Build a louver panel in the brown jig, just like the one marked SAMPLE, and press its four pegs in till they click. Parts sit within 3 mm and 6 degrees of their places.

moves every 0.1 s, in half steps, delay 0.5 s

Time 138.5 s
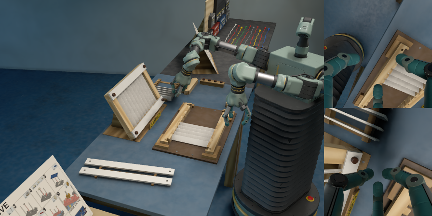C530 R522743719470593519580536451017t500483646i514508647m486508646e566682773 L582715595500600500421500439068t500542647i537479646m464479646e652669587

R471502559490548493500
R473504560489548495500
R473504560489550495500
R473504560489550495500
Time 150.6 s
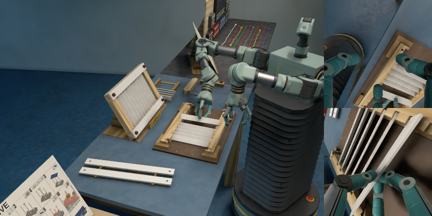C530 R552753664473568431524574563000t500489646i504504646m494504645e564692771 L582715595500600500421500439068t500542647i537479646m464479646e652669588

R497514483
R498514486
R499508488
R501504494
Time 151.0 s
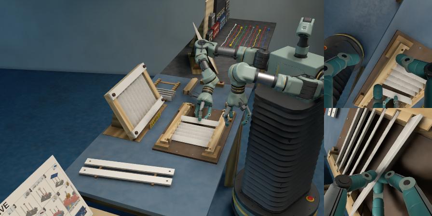C530 R552755662473568432523574564000t500489646i504504646m494504645e563693769 L582715595500600500421500439068t500542647i537479646m464479646e652669587

hold
hold
hold
Rt500511495i488492492m512492492
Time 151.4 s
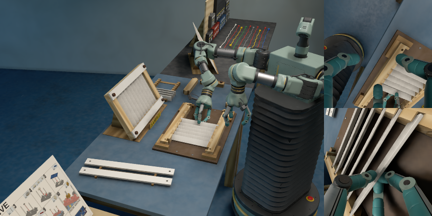C530 R551758659473568432523574564000t500489646i504504646m494504645e562695766 L582715595500600500421500439068t500542647i537479646m464479646e652669587

Rt500499500i499500500m501500500
Rt500498500i501501500m499501500
Rt500498500i502501500m498501500
Rt500497499i503501499m497501499
Rt500496500i507503500m496502500
